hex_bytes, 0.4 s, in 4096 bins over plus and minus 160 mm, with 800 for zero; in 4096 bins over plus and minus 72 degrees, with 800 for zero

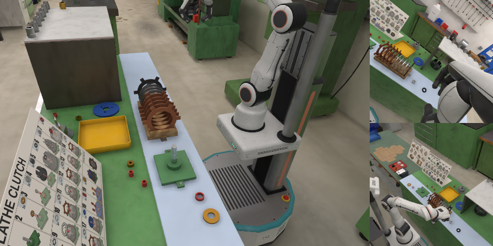R 64 321 1250, 0 100 0, -95 0 -31, 29, tips 23 32 157, 23 102 158, 9 62 105, -14 57 94, -31 56 85. Base. Camera 1498, 2 59 81, 100 -4 0

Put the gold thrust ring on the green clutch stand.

AF698F93C883888760C8A800800800800800800800800800800800800800800800800800800
